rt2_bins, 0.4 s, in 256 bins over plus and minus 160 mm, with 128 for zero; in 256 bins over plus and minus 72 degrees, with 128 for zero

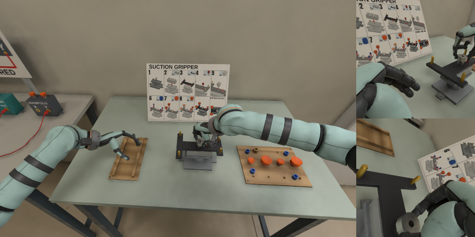R 509 -56 127, -1 -1 -100, 75 66 -1, 11, tips 12 23 104, 13 57 105, 5 36 57. L 439 188 151, -26 -72 -65, -94 34 0, 55, tips 12 -6 105, 18 -73 106, 3 -73 106. Base. Camera 99 6 626, 73 4 -68, 6 -100 0

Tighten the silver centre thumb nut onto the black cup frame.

0 128 128 129 129 128 44 255 127 116 132 126 139 132 128 128 127 128 128 128 128 128 128 81 128 128 128 128 128 128 128 128 128 128 128 128
